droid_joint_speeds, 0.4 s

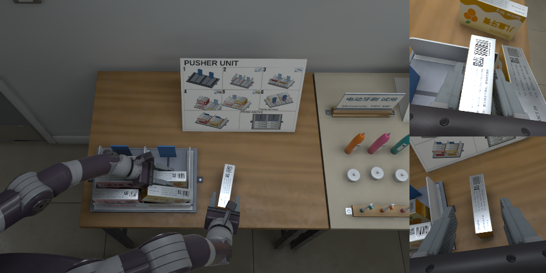R joints 66 8 65 88 104 45 24, 357 -483 999, 78 -8 -61, -11 -99 -1, 62. L joints -40 55 43 42 90 35 57, 439 -293 924, 4 -78 -62, -100 -6 2, 39. Torso joints 790. Base. Camera 47 -440 2254, 38 3 -92, 7 -100 0

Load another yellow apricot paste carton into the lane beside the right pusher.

[0.00, -0.01, 0.00, 0.00, 0.00, 0.00, 0.00, 0.34, 0.01, 0.03, -0.02, -0.01, 0.00, 0.00, 0.00, 0.63, -0.002, 0.000, 0.000, 0.000]
